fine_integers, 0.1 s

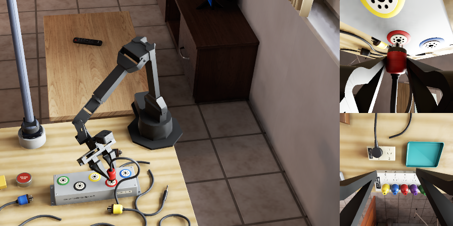R 396 -470 981, 0 0 -100, 1 100 0, 66. L 330 236 877, 62 40 -67, -56 82 -3, 31. Camera 1593 -9 2239, -72 25 -65, 29 96 5
39642,-47002,98057,152,31391,-28,6600,33046,23558,87721,-7037,22174,2675,3056

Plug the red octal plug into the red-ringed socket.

39646,-46995,98056,148,31393,-37,6600,33037,23578,87535,-7113,22143,2695,2055
